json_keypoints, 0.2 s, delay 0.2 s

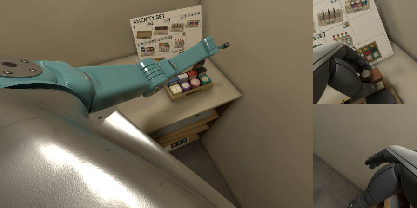R 138 -320 732, 0 0 -100, 88 -48 0, 96, tips 15 -12 123, 21 106 124, 4 106 125. L 689 245 965, 34 -17 -92, -45 -89 0, 22, tips 16 -28 124, 24 -64 125, 6 -64 126. Base. Head 40 58. Camera 86 44 1469, 40 34 -85, 65 -76 0
{"right": {"points": [138.7, -320.1, 851.6, 87.2, -292.6, 731.7, 189.1, -348.1, 731.4], "thumb": [15.0, -12.0, 123.1], "index": [21.2, 105.6, 124.2], "middle": [4.1, 106.3, 125.3]}, "left": {"points": [648.0, 265.8, 1075.8, 680.1, 226.4, 965.2, 698.7, 263.5, 965.1], "thumb": [15.5, -27.8, 124.0], "index": [23.9, -64.3, 124.9], "middle": [6.3, -64.3, 125.6]}, "base": [0.0, 0.0, 0.000], "head": [0.702, 1.016]}

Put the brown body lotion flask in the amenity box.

{"right": {"points": [138.8, -320.1, 851.7, 87.3, -292.6, 731.8, 189.2, -348.1, 731.5]}, "left": {"points": [648.2, 265.7, 1065.4, 683.7, 232.9, 954.8, 695.7, 256.8, 954.8], "thumb": [16.6, -47.6, 118.3], "index": [22.7, -56.1, 122.4], "middle": [5.8, -53.6, 121.5]}, "base": [0.0, -0.1, 0.000], "head": [0.699, 1.015]}
